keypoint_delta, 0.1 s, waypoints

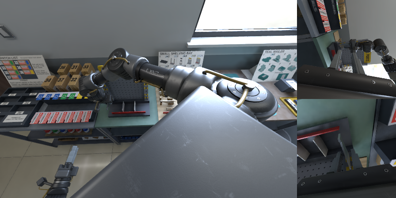R -304 666 417, -2 95 30, -100 0 -5, 26. L -387 599 87, -2 7 100, 36 -93 7, 30. Base. Head -41 56. Camera 793, 0 83 56, 100 0 0

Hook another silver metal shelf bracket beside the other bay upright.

R506469490500500501500500501 L500499500 B500500500 E501500
